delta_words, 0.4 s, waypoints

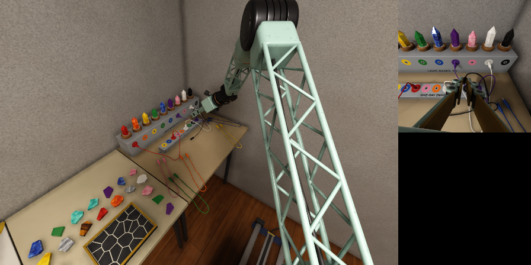R -29 647 981, -58 70 42, 66 10 74, 10. Base. Head -2 40. Camera 774, 0 64 77, 100 0 0

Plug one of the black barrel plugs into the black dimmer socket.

R right 2 down 44 away 13 tipaway 4 ccw 5 tipright 3 close 10 B500500500
